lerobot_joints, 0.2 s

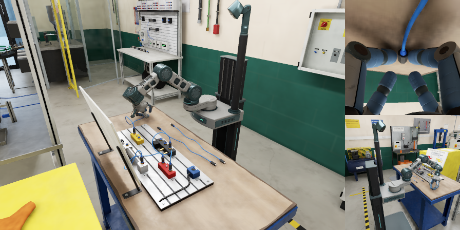R joints -8 10 46 86 73 68 35, 492 -154 26, -54 -34 -77, -8 -89 45, 32, tips 0 -24 156, 24 0 156, 0 27 157, -26 0 157. Torso joints 537. Base. Camera 1053 1200 706, -45 -78 -43, -87 50 -1
{"j1.pos": -7.6, "j2.pos": 9.7, "j3.pos": 46.0, "j4.pos": 85.6, "j5.pos": 72.9, "j6.pos": 67.7, "j7.pos": 35.4, "grip.pos": 20, "thumb_x.pos": 0.0, "thumb_y.pos": -24.3, "thumb_z.pos": 156.1, "index_x.pos": 24.1, "index_y.pos": 0.0, "index_z.pos": 156.0, "middle_x.pos": 0.0, "middle_y.pos": 26.5, "middle_z.pos": 156.7, "ring_x.pos": -26.2, "ring_y.pos": 0.0, "ring_z.pos": 156.6, "t1.pos": 536.9, "forward.pos": 0.0, "left.pos": 0.0, "turn_left.pos": 0.0}

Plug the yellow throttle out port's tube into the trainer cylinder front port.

{"j1.pos": -7.7, "j2.pos": 10.1, "j3.pos": 46.8, "j4.pos": 85.1, "j5.pos": 71.8, "j6.pos": 67.5, "j7.pos": 36.3, "grip.pos": 18, "thumb_x.pos": 0.0, "thumb_y.pos": -22.9, "thumb_z.pos": 157.6, "index_x.pos": 22.7, "index_y.pos": 0.0, "index_z.pos": 157.6, "middle_x.pos": 0.0, "middle_y.pos": 23.6, "middle_z.pos": 157.7, "ring_x.pos": -23.8, "ring_y.pos": 0.0, "ring_z.pos": 157.6, "t1.pos": 536.6, "forward.pos": 0.0, "left.pos": 0.0, "turn_left.pos": 0.0}
